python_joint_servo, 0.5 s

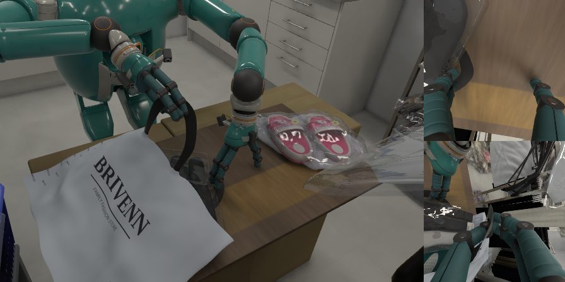R joints 110 68 -68 116 -142 60 -94, 663 -91 239, 86 28 -42, 46 -12 88, 0, tips 0 0 144, 12 1 145, -12 -1 146. L joints 109 32 -68 50 82 -84 -44, 677 72 19, 8 -6 -100, -10 99 -6, 126, tips 0 73 146, 12 -70 147, -12 -74 147. Torso joints 367. Camera 1187 -364 618, -66 45 -60, 53 85 6
right.servo_j([1.913, 1.189, -1.181, 2.016, -2.473, 1.042, -1.639])
right.gripper.move(0.000)
right.move_thumb(0.000, 0.000, 0.144)
right.move_index(0.012, 0.001, 0.145)
right.move_middle(-0.012, -0.001, 0.146)
left.servo_j([1.901, 0.562, -1.184, 0.868, 1.433, -1.474, -0.762])
left.gripper.move(0.126)
left.move_thumb(0.000, 0.073, 0.146)
left.move_index(0.012, -0.070, 0.147)
left.move_middle(-0.012, -0.074, 0.147)
torso.move(0.367)

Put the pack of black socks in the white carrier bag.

right.move_thumb(0.000, 0.023, 0.128)
right.move_index(0.012, -0.018, 0.135)
right.move_middle(-0.012, -0.021, 0.134)
left.servo_j([1.914, 0.530, -1.190, 0.828, 1.427, -1.480, -0.767])
left.move_thumb(0.000, 0.074, 0.146)
left.move_index(0.012, -0.073, 0.147)
left.move_middle(-0.012, -0.074, 0.146)
